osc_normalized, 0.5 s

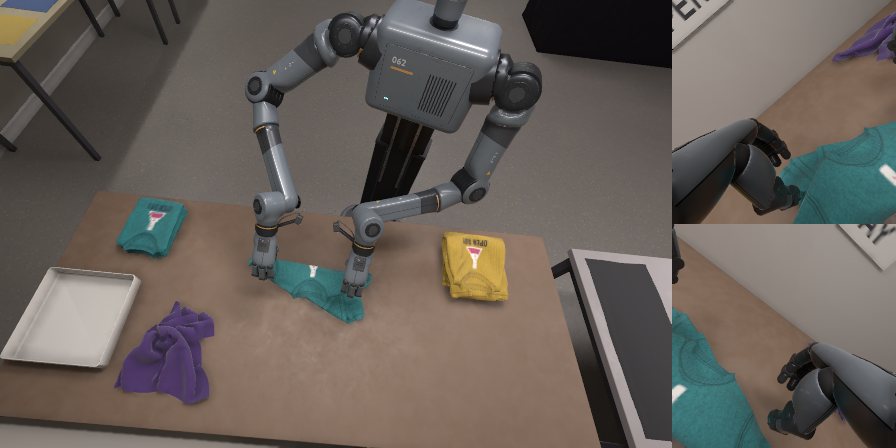R 584 -230 135, 0 0 -100, 97 23 0, 37, tips 16 20 123, 26 73 124, 6 74 124, -15 74 121. L 530 12 137, 0 -2 -100, -97 -22 1, 37, tips 17 -20 124, 26 -74 125, 6 -73 124, -15 -73 121. Base. Camera 877 40 1085, -48 -13 -87, -39 92 7

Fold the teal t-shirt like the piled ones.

[0.001, 0.014, -0.010, -0.002, -0.009, -0.063, 0.22, 0.000, 0.000, 0.000, 0.000, 0.000, 0.000, 0.000, 0.000, 0.000, 0.000, 0.000, 0.000, 0.007, -0.031, -0.019, 0.005, -0.002, 0.018, 0.22, 0.000, 0.000, 0.000, 0.000, 0.000, 0.000, 0.000, 0.000, 0.000, 0.000, 0.000, 0.000, 0.000, 0.000, 0.000]
